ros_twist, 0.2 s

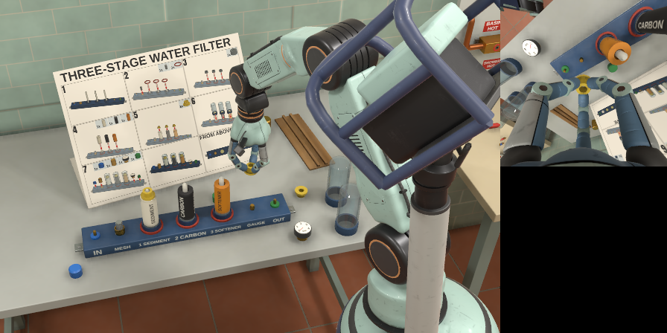R 374 -282 175, 0 0 -100, 87 -49 0, 16, tips 0 -15 146, 12 7 146, -16 9 146. Base. Camera -3 930 1266, 23 -72 -65, -95 -30 1

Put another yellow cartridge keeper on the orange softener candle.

twist: {linear: {x: 0.150, y: 0.116, z: 0.067}, angular: {x: 0.00, y: 0.00, z: 0.00}}
gripper: {position: 0.001}
thumb: {thumb_x: 0.000, thumb_y: 0.000, thumb_z: 0.000}
index: {index_x: 0.000, index_y: 0.000, index_z: 0.000}
middle: {middle_x: 0.000, middle_y: 0.000, middle_z: 0.000}
cmd_vel: {linear: {x: 0.000, y: 0.000}, angular: {z: 0.00}}
